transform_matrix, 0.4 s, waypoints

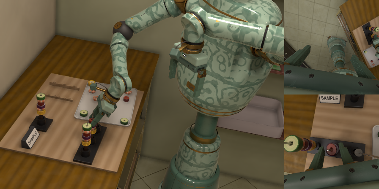R 458 -222 144, 45 -21 -87, -44 -90 -1, 39. L 410 211 560, 0 0 -100, 0 -100 0, 110. Base. Camera 1271 1033 1254, -54 -64 -54, -80 58 12
right matrix: 0.777 -0.441 0.449 0.458 -0.386 -0.897 -0.213 -0.222 0.497 -0.008 -0.867 0.144; gripper: 0.039
left matrix: 1.000 0.000 -0.001 0.410 0.000 -1.000 0.000 0.211 -0.001 0.000 -1.000 0.560; gripper: 0.110
base: 0.000 0.000 0.000

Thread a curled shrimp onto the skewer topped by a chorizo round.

right matrix: 0.777 -0.441 0.450 0.456 -0.385 -0.897 -0.216 -0.220 0.499 -0.005 -0.867 0.148; gripper: 0.048
left matrix: 1.000 0.000 -0.001 0.410 0.000 -1.000 0.000 0.211 -0.001 0.000 -1.000 0.561
